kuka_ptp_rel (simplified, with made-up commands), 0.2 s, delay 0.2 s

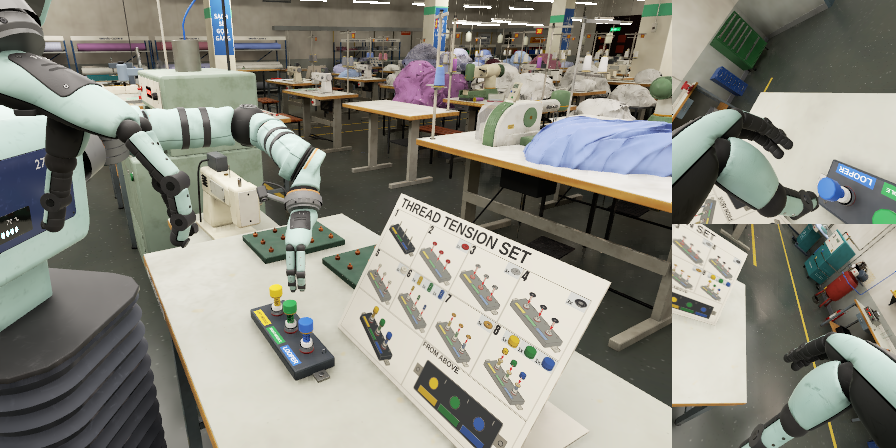R joints 105 95 -65 111 -117 98 -166, 468 -310 1224, 0 0 -100, 100 0 0, 81, tips 13 -10 103, 18 89 104, 3 90 105. L joints 79 59 -72 101 120 -57 -13, 493 92 968, 1 -2 -100, -19 98 -3, 47, tips 14 -9 104, 20 -69 105, 5 -68 105. Torso joints 253. Base. Camera 664 -575 1336, -14 92 -37, 99 15 -1

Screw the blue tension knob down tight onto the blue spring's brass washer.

R: PTP_REL {A1 -0.15, A2 0.01, A3 -0.04, A4 -0.04, A5 0.04, A6 -0.18, A7 0.01}
L: PTP_REL {A1 0.30, A2 2.07, A3 -0.92, A4 3.13, A5 -0.74, A6 1.87, A7 0.74}
L: GRIP(45.5)
